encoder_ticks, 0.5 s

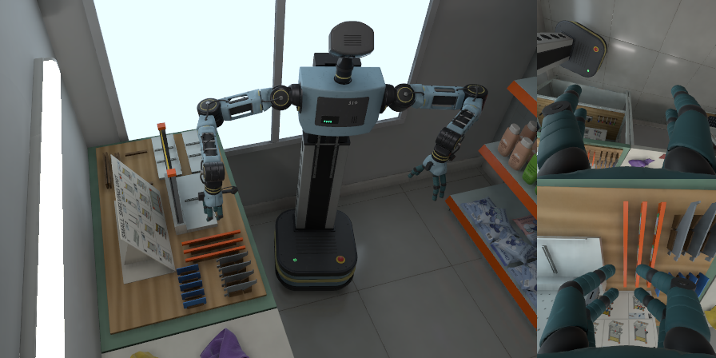R joints 37 81 -38 95 77 -89 -6, 437 -495 184, 3 -9 -100, 96 28 1, 25, tips 18 -22 130, 19 20 130, -19 19 130, -19 -19 130. L joints 51 93 -46 132 98 -86 -111, 358 312 256, 7 -12 -99, 87 49 0, 112, tips 19 66 131, 19 -66 131, -19 -66 131, -19 66 131. Torso joints 777. Base. Camera 1594 -342 1611, -68 3 -73, 2 100 2
2464,2969,1617,3130,2929,1039,1983,25,18,-22,130,19,20,130,-19,19,130,-19,-19,130,2633,3100,1528,3545,3158,1073,786,112,19,66,131,19,-66,131,-19,-66,131,-19,66,131,777,0,0,2048

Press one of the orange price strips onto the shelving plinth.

2402,2887,1581,2981,2927,1148,1911,21,18,-19,131,19,19,131,-19,18,131,-19,-18,131,2632,3102,1528,3545,3159,1073,786,112,19,66,131,19,-66,131,-19,-66,132,-19,66,131,777,0,0,2048
